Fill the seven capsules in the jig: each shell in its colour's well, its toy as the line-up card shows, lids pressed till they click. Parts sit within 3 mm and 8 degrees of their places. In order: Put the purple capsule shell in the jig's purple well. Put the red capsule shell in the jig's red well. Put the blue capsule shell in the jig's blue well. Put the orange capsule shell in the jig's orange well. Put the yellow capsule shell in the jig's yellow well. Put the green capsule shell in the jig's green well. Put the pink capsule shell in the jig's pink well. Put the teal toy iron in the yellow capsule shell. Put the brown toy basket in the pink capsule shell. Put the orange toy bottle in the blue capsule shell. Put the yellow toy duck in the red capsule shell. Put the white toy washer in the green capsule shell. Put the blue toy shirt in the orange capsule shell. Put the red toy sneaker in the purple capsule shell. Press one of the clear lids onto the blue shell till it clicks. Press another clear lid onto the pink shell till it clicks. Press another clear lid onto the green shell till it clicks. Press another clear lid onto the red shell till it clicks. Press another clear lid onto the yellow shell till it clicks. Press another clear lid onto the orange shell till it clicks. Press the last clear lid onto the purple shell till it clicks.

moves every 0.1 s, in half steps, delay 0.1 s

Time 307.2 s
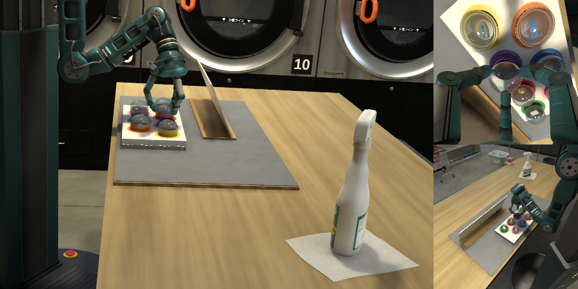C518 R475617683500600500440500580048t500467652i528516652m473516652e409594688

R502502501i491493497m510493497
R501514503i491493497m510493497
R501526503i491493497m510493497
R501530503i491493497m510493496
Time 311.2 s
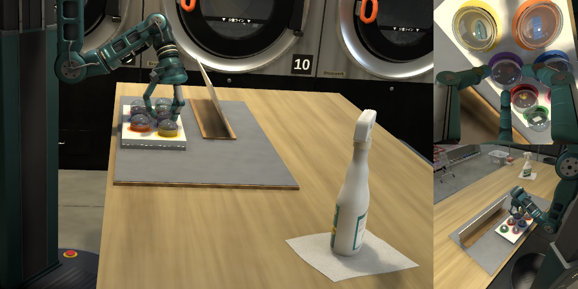C518 R475620684500600500441500581051t500466652i531518652m473516651e407594688

R496466451500530500500t500489500i508505500m489507501
R493468429500534500500m490506501
R491464413499530502500t500495501i504502501
R491456406499516502500
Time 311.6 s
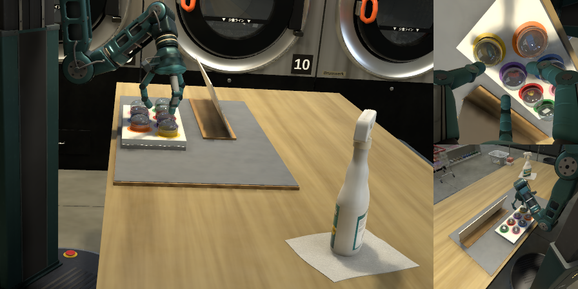C518 R474613674500600501456500590070t500456652i538522652m463521652e413594688

R492454404497500501500
R491460406498484499500
R488470414498470499500
R491478429497466501500
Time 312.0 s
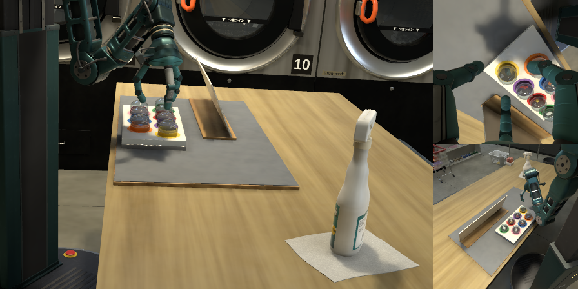C518 R472603652500600501456499590075t500454653i540523653m461523652e420593684

R494484448497470501500
R498492471498482499500
hold
R500500500500498500500
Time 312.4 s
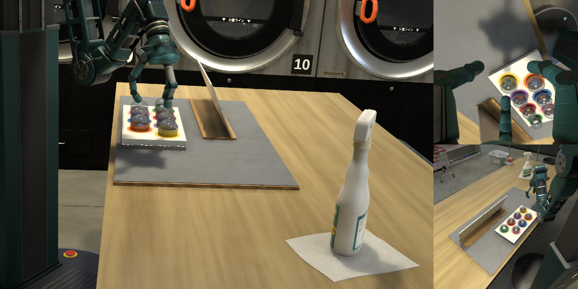C518 R471600642500600500440500580075t500454653i540523653m461523652e422592679

hold
hold
hold
hold
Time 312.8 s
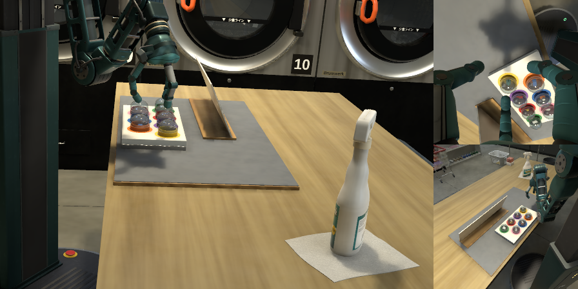C518 R470600642500600500440500580075t500454653i540523653m461523652e422592679

hold
hold
hold
hold
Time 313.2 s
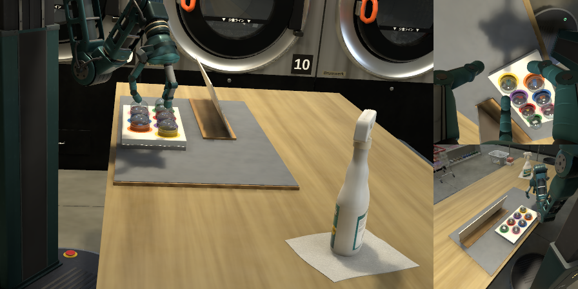C518 R470600642500600500440500580075t500454653i540523653m461523652e422592679

done
